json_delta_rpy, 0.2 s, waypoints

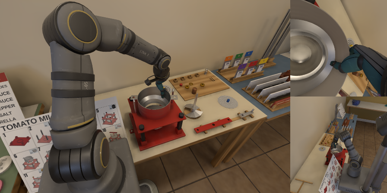R 337 -329 945, -41 -22 -88, 91 -6 -41, 0, tips 24 40 102, 15 47 103, 4 45 105. Base. Camera -119 -112 1409, 71 -18 -68, -30 -95 -6

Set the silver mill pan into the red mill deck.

{"arm": {"position": {"x": 0.0, "y": 0.5, "z": 1.1}, "rotation": {"roll": 0.1, "pitch": 0.0, "yaw": 0.0}, "thumb": {"thumb_x": -1.0, "thumb_y": -2.6, "thumb_z": 0.0}, "index": {"index_x": 0.0, "index_y": 1.6, "index_z": -0.2}, "middle": {"middle_x": 0.0, "middle_y": 3.4, "middle_z": 0.0}}, "base": {"forward": 0.0, "left": 0.4, "turn_left": 0.0}}
